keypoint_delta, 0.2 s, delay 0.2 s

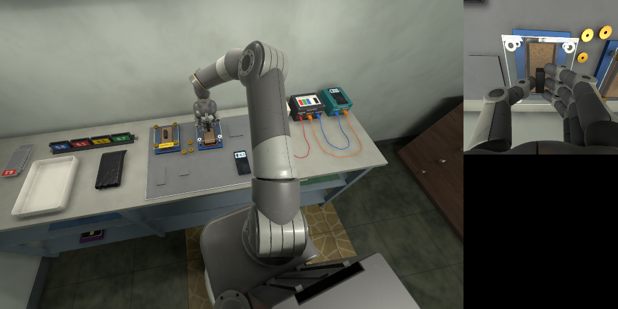R -130 791 695, -1 100 0, -99 -1 -15, 13, tips 0 -20 175, 30 14 178, 0 16 178, -30 14 178. Camera 894, 0 84 54, 100 0 0

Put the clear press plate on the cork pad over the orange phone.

R498502500487500498513500502t500512495i500494498m500493498r500494498
